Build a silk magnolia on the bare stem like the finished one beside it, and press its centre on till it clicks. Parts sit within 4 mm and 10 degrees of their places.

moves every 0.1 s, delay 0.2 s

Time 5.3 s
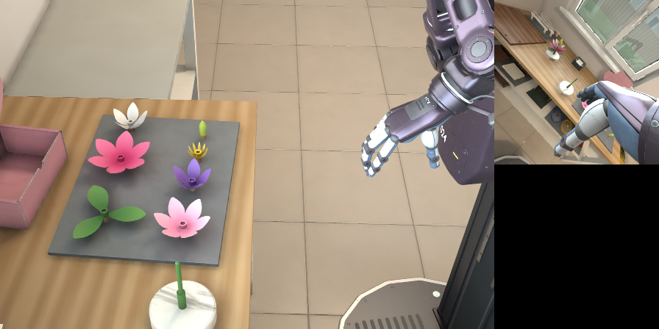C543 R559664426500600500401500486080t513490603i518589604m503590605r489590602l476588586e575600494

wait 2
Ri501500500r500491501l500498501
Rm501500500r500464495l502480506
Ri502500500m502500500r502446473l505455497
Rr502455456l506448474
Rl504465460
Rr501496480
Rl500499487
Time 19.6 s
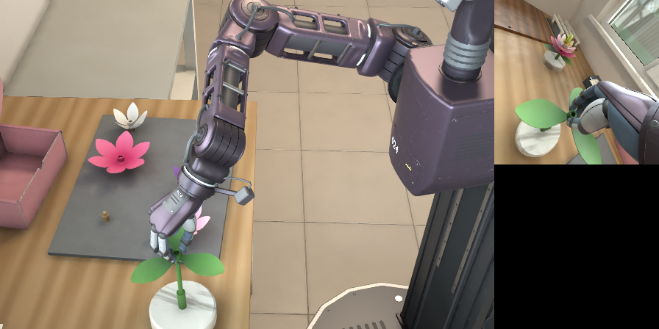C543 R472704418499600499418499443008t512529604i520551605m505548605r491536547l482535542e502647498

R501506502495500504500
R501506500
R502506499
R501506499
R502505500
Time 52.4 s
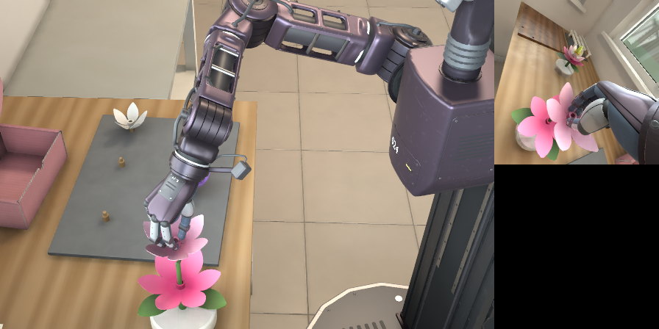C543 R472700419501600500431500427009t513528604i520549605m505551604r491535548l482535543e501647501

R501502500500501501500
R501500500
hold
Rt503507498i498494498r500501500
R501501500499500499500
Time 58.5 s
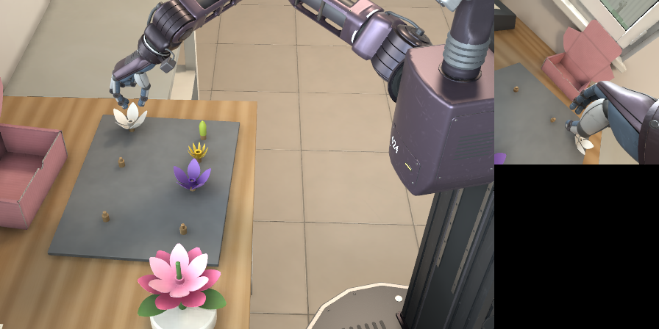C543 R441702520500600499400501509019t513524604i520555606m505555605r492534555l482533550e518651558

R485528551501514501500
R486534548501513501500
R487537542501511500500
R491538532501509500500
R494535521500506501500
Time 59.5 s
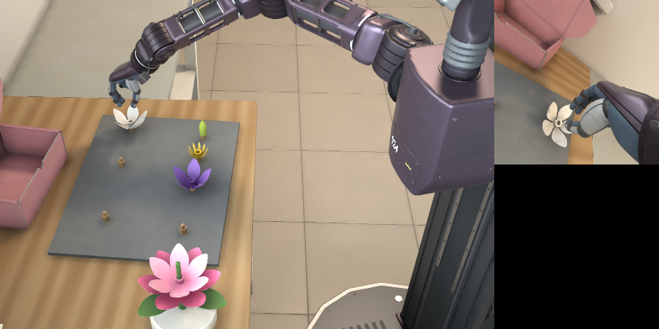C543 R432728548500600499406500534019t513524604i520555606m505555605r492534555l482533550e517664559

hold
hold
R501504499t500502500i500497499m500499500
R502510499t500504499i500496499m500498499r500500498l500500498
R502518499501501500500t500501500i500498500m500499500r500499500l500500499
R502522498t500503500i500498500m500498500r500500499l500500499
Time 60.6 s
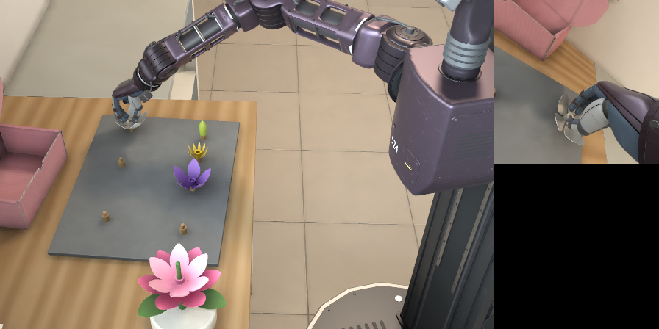C543 R432739547500600500406500535013t513527604i520552605m505553605r492533555l482533549e515670557

hold
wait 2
Rt499496501
Rt500498500i500496500
Rm500501500
Ri500495500
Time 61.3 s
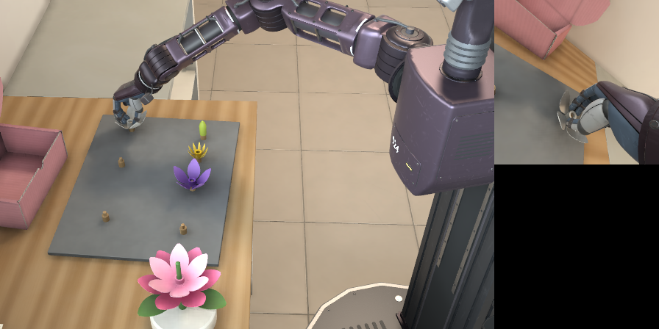C543 R432739547499600500406499535012t513527604i520552605m505552605r492534555l482533550e515670557

Rt500501500i500499500m500499500
Rt500506499i499498499m500498500r500500499l500500499
Rt501510497i499496498m500496499r500500497l500500498
R501498499t501511497i499495498l501500498
R501489499m500496498l501500498
R501475497500499500500m500495498r500500498l501500498
R502460494500498500500i499495498r500500498
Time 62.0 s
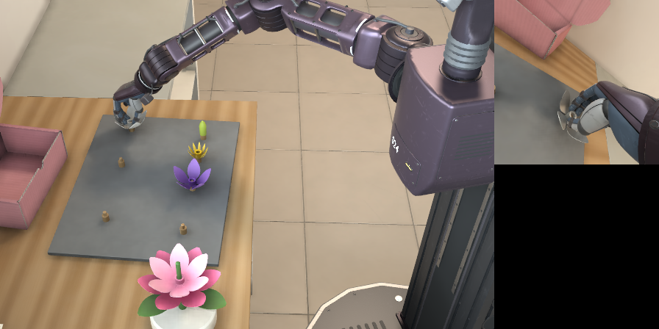C543 R432739547500600500406500535009t513529604i520551605m505551605r492534553l482533548e515670557

R505451486500496500500
R509447476500495500500r500500498l500500498
R512449465500493500500e505477503
R514454457500491499500
R516460452500490499500r500501498l500501498
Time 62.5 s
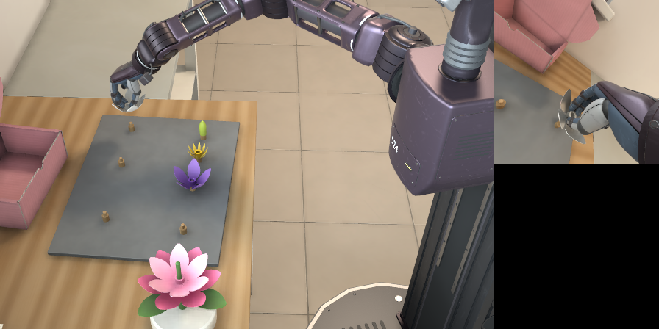C543 R435717539499600500404499529009t513529604i520551605m505551605r492533550l482533545e519661561

R517466449500490500500
R517471446500489500500
R518475443500488500500e493484487
R519480440500488499500r499501499l500501499e491483483
R520484440500488499500
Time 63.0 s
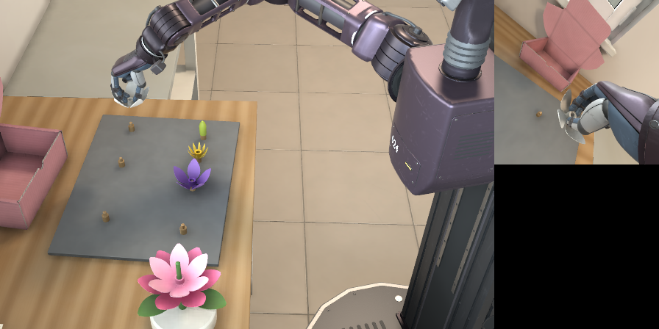C543 R442701515500600500401499511009t513529604i520551605m505551605r492534548l482534543e517653557

R519489440499488500500
R519493439499488500500
R520497439499488500500e486491473
R520499438500487500500e486490470
R520499439500487500500e486492467
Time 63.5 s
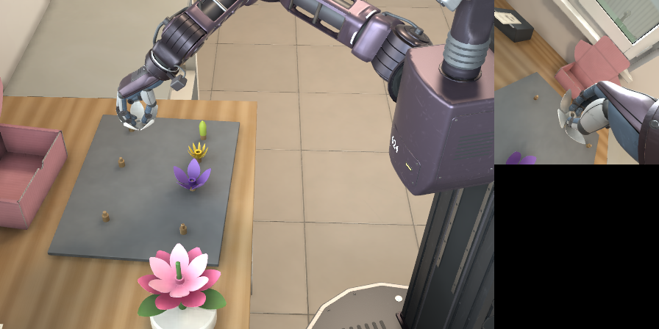C543 R451697487500600500400500492009t513529604i520551605m505551605r491535547l482535543e511648546

R520500439500488499500e486495465
R520501438499488500500e486497462
R520502438499488500500e488497461
R520504438499487500500e489499459
R520505439500487500500e491501457
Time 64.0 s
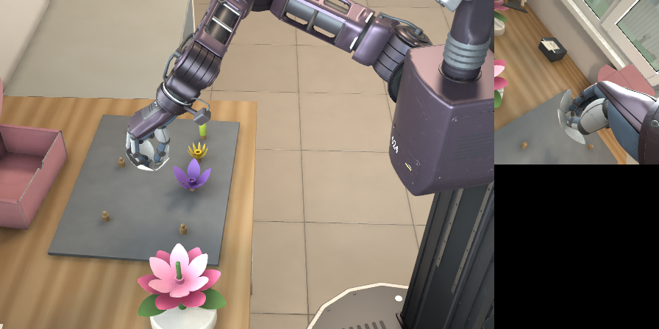C543 R460697458500600500404500472009t513529604i520551605m505551605r491535547l482535543e505645529

R519506440500488500500e492504455
R519508441500488500500e494506454
R518508445499489500500e497506458
R516508453499490500500e499506463
R513506463499493500500
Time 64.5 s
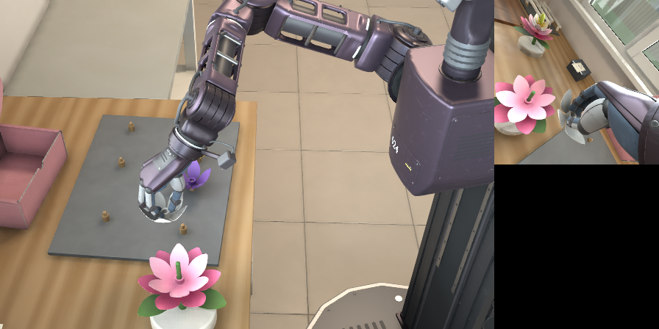C543 R469701429501600500412501453009t513529604i520551605m505551605r491535547l482535543e501646507

R510504474499495501500
R506502484500497501500
R503500493
hold
R501500500499500500500
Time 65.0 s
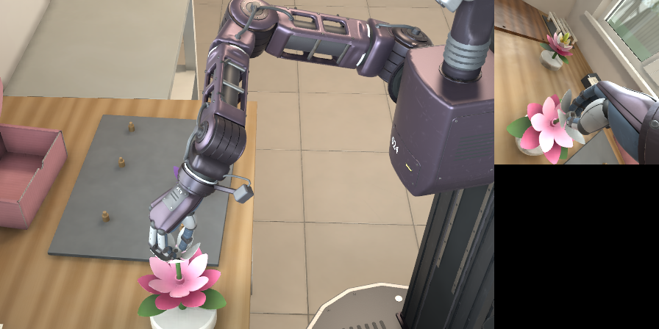C543 R473703418500600500416500446009t513529604i520551605m505551605r491535547l482535543e501648497

hold
hold
hold
R501502500501497500500
R501504500502495501500
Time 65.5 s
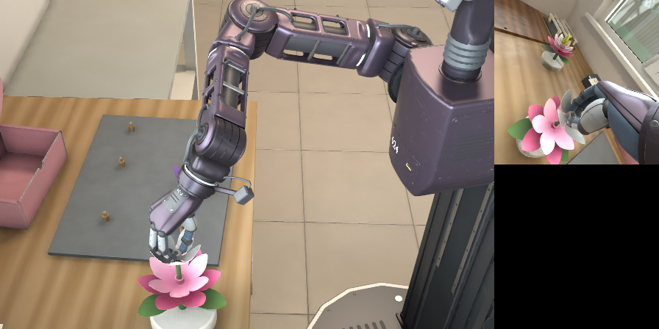C543 R473703418500600499416500446009t513529604i520551605m505551605r491535547l482535543e501648498

R501506501503493501500
R501506500503494501500
R502506500502496500500
R502506499
R501506500
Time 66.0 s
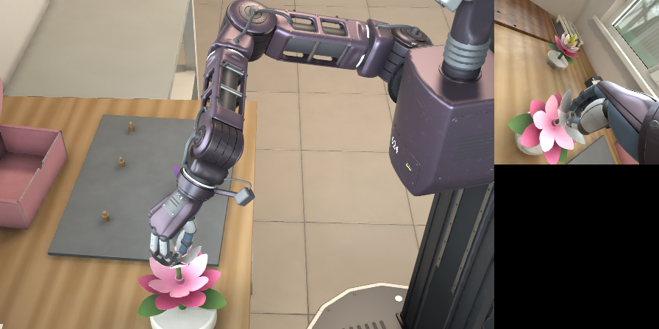C543 R473705418499600503421501439009t513529604i520551605m505551605r491535547l482535543e501650498

R501505500
hold
hold
hold
R501505499
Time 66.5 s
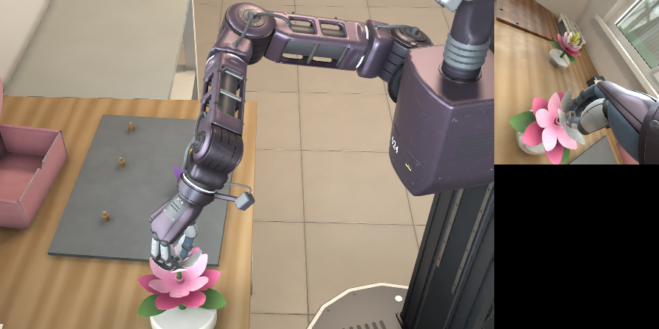C543 R473707418500600503421501439009t513529604i520551605m505551605r491535547l482535543e501651498

R501511499t500507498i500497499m500497499r500501499
R501518499t500505498r500501500
R501521500t500504499i500498500m500498499l500500501
R501518500r500500501
R501513499t500504499r500500502
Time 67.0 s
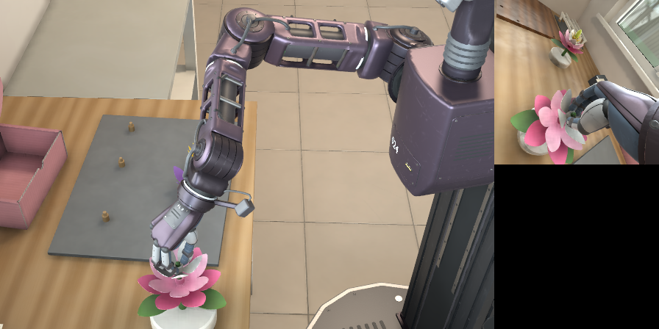C543 R473714418500600503421501439010t513529604i521551605m505551605r491536547l482535543e500655497

R501506499l501499501
Rt500503499l501499501
Rr500499501l501499501
R501502500500500500500m500499499l500500501
Ri499499500m500499500l500500501
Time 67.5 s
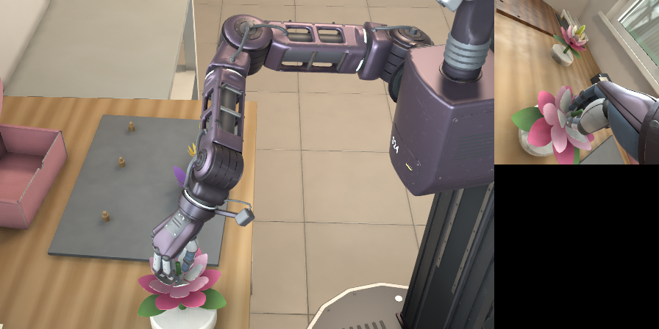C543 R472716418499600502421501439010t513528604i520551605m505551605r491535549l482534545e500657497

hold
Rr500500501
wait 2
R501501500t500502500m500499500
Rt500501500i500499500m500499500
R501500500t500498500i500502500m500502500r500500499e501495499
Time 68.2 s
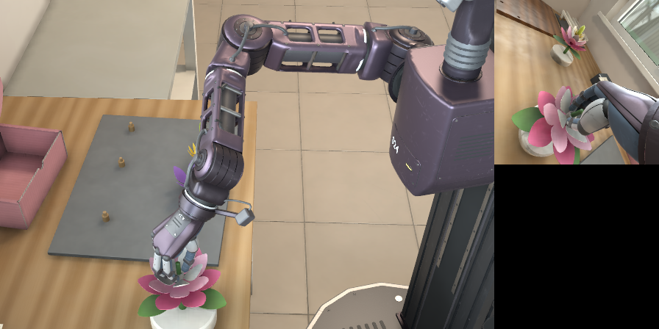C543 R473716418499600502421501439010t513528604i520551606m505551605r492535551l482534545e499657497

Re501495498
R501499500
hold
R501498499i500501500m500501500
R501496499m500501500
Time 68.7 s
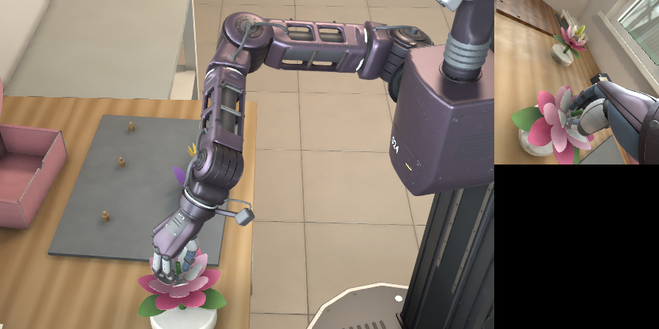C543 R473716418499600502421501439013t513527604i520553606m505553605r492535550l482534545e500655497

R501493499
R501488500i500501500r500500502l500500501
R501474500t500499500r500500503
R502461504
R502457519500501500500r500500503l500500501
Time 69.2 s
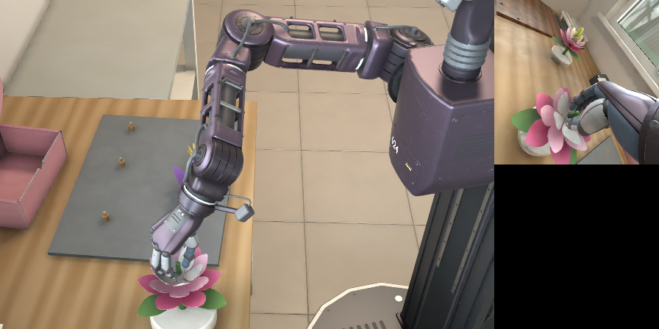C543 R472709418499600502421501439015t513526604i520554605m505554605r492535552l482534546e500653497

R502464538t500499501l500500501
R501477553500502500500l500500501e504484552
R501488560r500500501l500500501e506491558
R502496562500502500500l500500501e509496560
R502499562500502499500l500500501e512502560
